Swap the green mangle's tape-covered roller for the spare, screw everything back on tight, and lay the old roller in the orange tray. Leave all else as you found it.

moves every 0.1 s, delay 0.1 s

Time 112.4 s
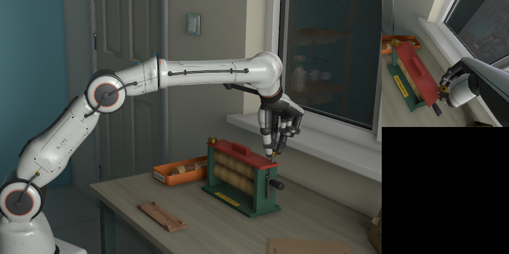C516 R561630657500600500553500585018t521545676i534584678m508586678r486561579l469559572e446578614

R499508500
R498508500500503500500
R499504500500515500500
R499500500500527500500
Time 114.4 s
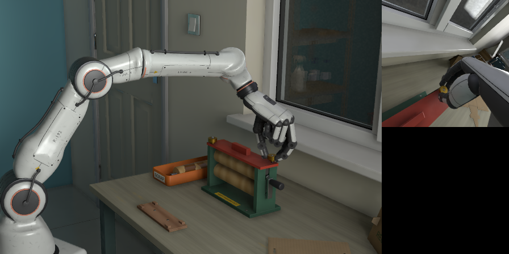C516 R563633657499600500592501461019t518540677i533579676m508583677r486561579l469559572e435572626

R523500506500491499500t504505499i501507502m500505502
R523501501500491499500t501508498i501506501m500506501
R519501495500491499500t497504498i500504500m500504500
R513499490501490499500t497498499i500507500m500506500r500499501l500499501
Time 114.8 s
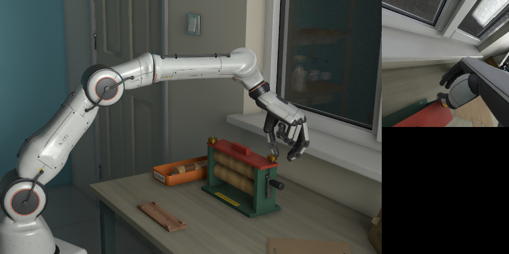C516 R573634659499600499597501474024t523542676i534586678m508588677r486561579l469559572e443578627

R508497486501490499500t497490500i500513500m500511500r500500505l501498505
R501497485501491499500t497486500i500513500m501511500r500498505l500498504
R495498486500491499500t498486500r500498510l501498507
R488499489500490499500t498486501r500498507l500499505
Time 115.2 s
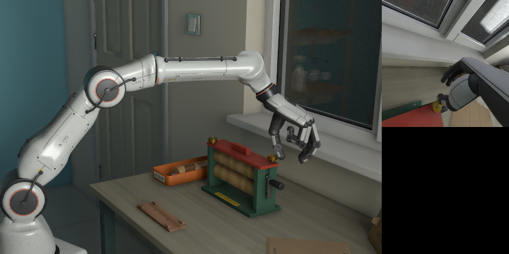C516 R575634654499600500599500487040t522538675i533599678m509599678r486559585l469557577e443577624

R482500494501490499500t499485502r500499506l500500504
R480500503501491500500r500500503l501500502
R482499509500491500500t502492501r500500503l501500502
R487498514500491500500t502498501l501500502
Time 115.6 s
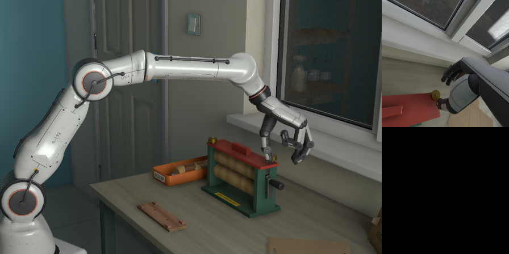C516 R567634654500600500600500504056t519523677i533601678m509600678r486557593l469556582e435571620

R491498517500491500500t502502500l500499502
R498499518500490500500t501509500
R504499517501491500500t501509499
R510499514501491500500t501508499
